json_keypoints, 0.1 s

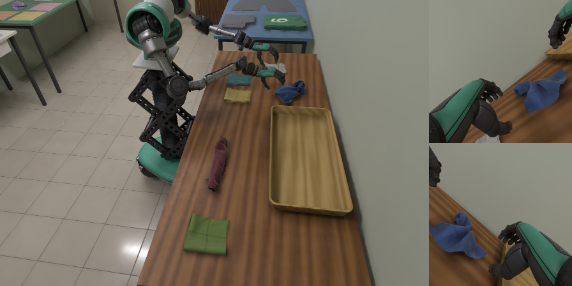R 628 -123 910, 47 7 -88, 87 14 47, 59, tips 15 10 124, 21 84 126, 4 84 125, -12 84 122, -27 86 109. L 602 115 915, 46 -6 -88, -88 11 -47, 60, tips 15 -9 124, 21 -84 125, 4 -84 125, -13 -84 122, -27 -87 109. Base. Camera 526 -1473 1680, -13 74 -66, 99 14 -3
{"right": {"points": [571.7, -131.4, 1015.6, 593.5, -128.2, 891.3, 662.0, -116.8, 928.5], "thumb": [14.9, 9.8, 124.4], "index": [20.9, 83.7, 125.6], "middle": [4.1, 83.5, 125.3], "ring": [-12.3, 84.3, 121.7], "little": [-27.2, 85.9, 109.2]}, "left": {"points": [546.2, 122.3, 1020.9, 566.9, 119.7, 896.3, 636.8, 111.2, 933.5], "thumb": [14.6, -9.4, 124.3], "index": [21.5, -83.6, 125.3], "middle": [3.7, -84.5, 125.4], "ring": [-12.8, -84.4, 121.7], "little": [-27.5, -87.1, 108.7]}, "base": [0.0, 0.0, 0.000]}

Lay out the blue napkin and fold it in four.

{"right": {"points": [590.0, -134.7, 1000.7, 610.6, -129.6, 876.3, 677.9, -114.1, 912.5], "thumb": [14.9, 10.6, 124.4], "index": [20.9, 83.9, 125.6], "middle": [4.1, 83.7, 125.3], "ring": [-12.3, 84.2, 121.7]}, "left": {"points": [556.1, 110.8, 1010.9, 576.7, 107.8, 886.2, 646.5, 97.8, 923.4], "thumb": [14.7, -9.6, 124.3], "index": [21.5, -83.2, 125.3], "middle": [3.7, -84.0, 125.4], "ring": [-12.7, -84.2, 121.7], "little": [-27.4, -86.0, 108.8]}}
